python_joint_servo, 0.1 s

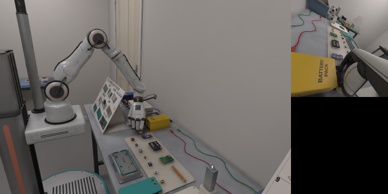R joints 1 34 112 -61 71 130, 517 -148 0, 3 -6 -100, -49 -87 4, 9, tips 24 45 155, 25 89 156, 9 62 106, -14 57 94, -31 55 84. Torso joints 490. Base. Camera 96 -1029 590, 42 84 -33, 90 -44 4
arm.servo_j([0.011, 0.595, 1.949, -1.073, 1.241, 2.263])
arm.gripper.move(0.009)
arm.move_thumb(0.024, 0.045, 0.155)
arm.move_index(0.025, 0.089, 0.156)
arm.move_middle(0.009, 0.062, 0.106)
arm.move_ring(-0.014, 0.057, 0.094)
arm.move_little(-0.031, 0.055, 0.084)
torso.move(0.490)
base.move(0.000, 0.000, 0.000)

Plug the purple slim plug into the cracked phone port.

arm.servo_j([0.026, 0.608, 1.921, -1.024, 1.290, 2.251])
arm.move_thumb(0.024, 0.045, 0.154)
arm.move_little(-0.030, 0.055, 0.084)
